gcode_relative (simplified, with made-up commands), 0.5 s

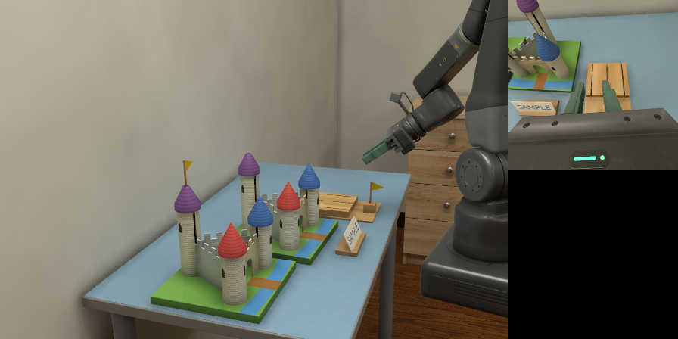R 377 -82 168, 76 24 -61, 30 -96 -1, 28. Base. Camera -134 1216 566, 53 -79 -30, -84 -55 -3

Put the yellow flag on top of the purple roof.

G91 G1 X-25.7 Y-30.9 Z-44.3 A-0.7 B1.0 C-6.7 S28.0
